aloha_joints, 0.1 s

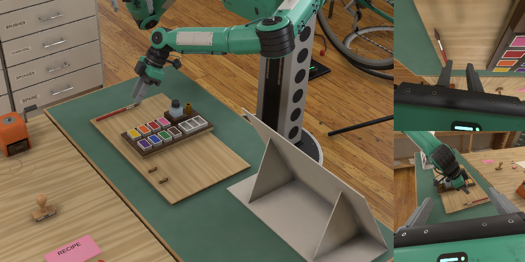R joints 28 28 -7 129 -103 75 -26, 528 -126 1075, 42 85 -31, 91 -37 19, 110. L joints 92 29 -106 100 -122 62 -114, 671 72 883, 51 -10 -86, 28 96 6, 27. Torso joints 590. Camera 1593 1439 1975, -52 -61 -60, -76 65 0
[1.613, 0.499, -1.853, 1.753, -2.122, 1.086, -1.994, 0.25, 0.493, 0.495, -0.122, 2.245, -1.798, 1.307, -0.453, 1.00, 0.590]

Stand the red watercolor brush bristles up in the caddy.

[1.528, 0.402, -1.850, 1.709, -2.419, 1.122, -1.669, 0.25, 0.492, 0.495, -0.122, 2.245, -1.798, 1.307, -0.453, 1.00, 0.590]
